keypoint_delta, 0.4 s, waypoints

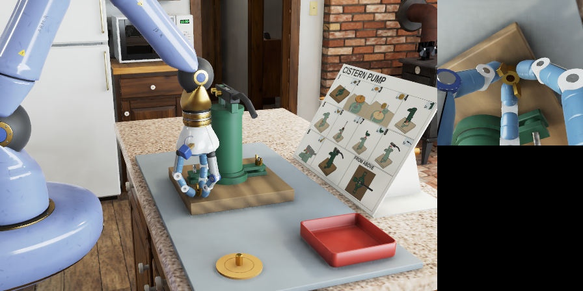R -49 413 995, 0 100 0, -73 0 69, 14, tips 0 -15 146, 14 8 145, -12 7 145. Base. Camera 1377, 0 30 95, 100 2 0

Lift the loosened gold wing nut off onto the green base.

R500500500503500497497500503t500498500i501501500m499501500 B500500500
